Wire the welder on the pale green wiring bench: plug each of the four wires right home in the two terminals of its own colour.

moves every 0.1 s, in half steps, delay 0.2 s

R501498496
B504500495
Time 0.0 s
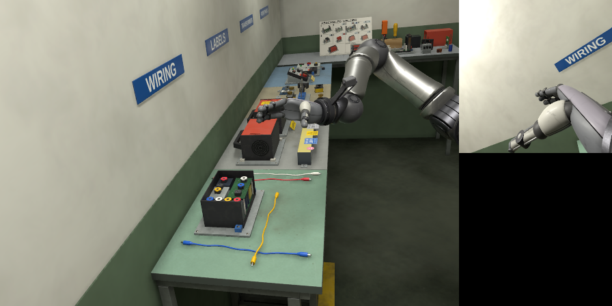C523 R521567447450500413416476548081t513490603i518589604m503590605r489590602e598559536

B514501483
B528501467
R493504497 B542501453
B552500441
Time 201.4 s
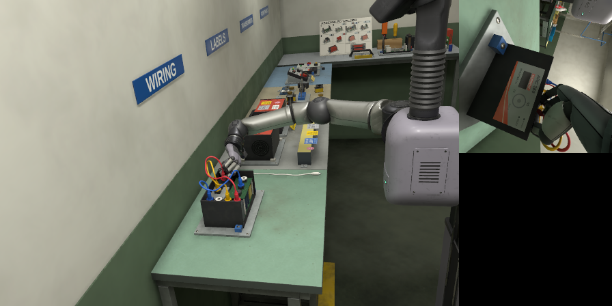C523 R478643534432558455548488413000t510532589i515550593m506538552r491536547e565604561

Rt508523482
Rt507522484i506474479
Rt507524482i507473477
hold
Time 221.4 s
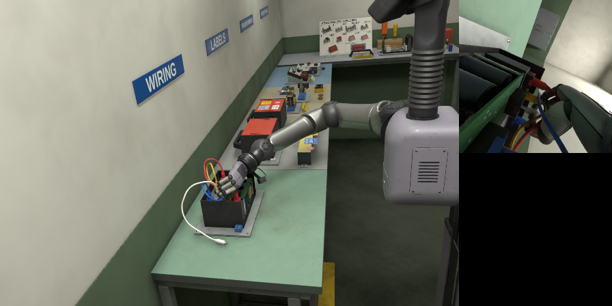C523 R475639502411546491501484401001t512528591i516546593m505538552r491537547e575610566

R498502499495492459500t506523485
R498502499496492462500
R498506499496494473500
R500510500498496484500
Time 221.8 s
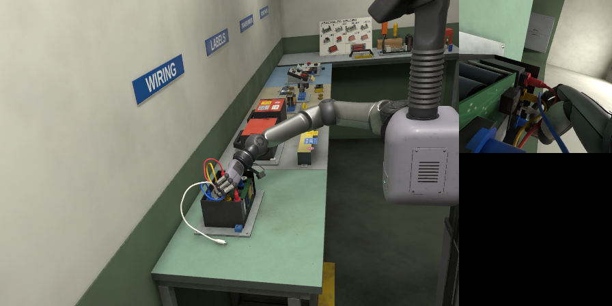C523 R475640502422561487501481402001t512529591i516546593m505538552r491537547e571608564

hold
hold
hold
hold
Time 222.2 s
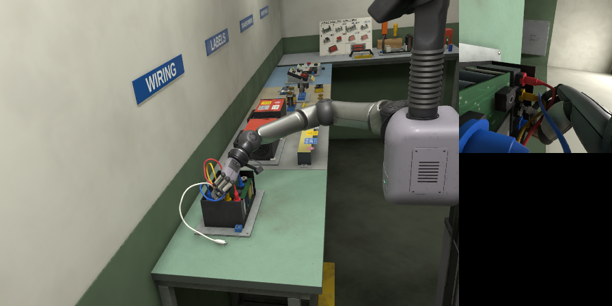C523 R474640502428568485502480402001t511529591i515546593m505538552r491537547e570608563

R501504498
R501498498
R501492498500500500500
R501484498
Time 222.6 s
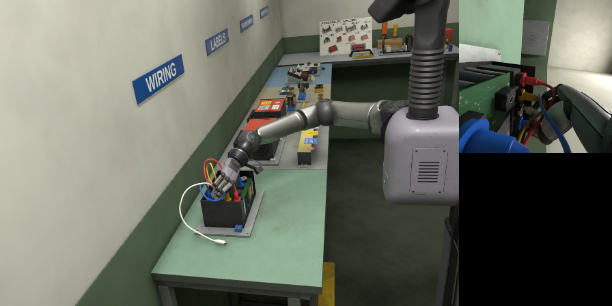C523 R474640502428568485502480402001t511529591i515546593m505538552r491537547e570607563

R501480496t506521487i505480485
R501480496t505517491i504484489r500500499
Rt504512494i503488493m500500499
hold
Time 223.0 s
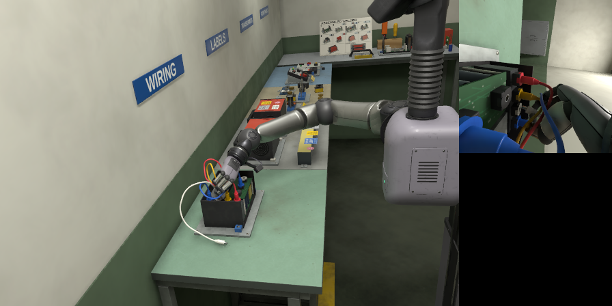C523 R474639502428568485501480402001t512529591i515546593m505538552r491537547e570606563

R501496498
Rm500500501r500500501
hold
hold
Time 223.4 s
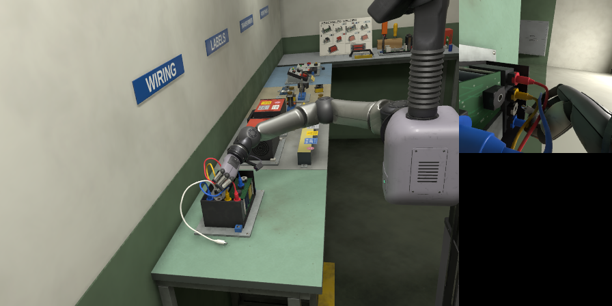C523 R474637502428568485502480402002t513528591i515546593m505538551r491537546e570606564

R501496498500502511500
R501496498499504519500
R501496496499506530500
R501494496500508539500
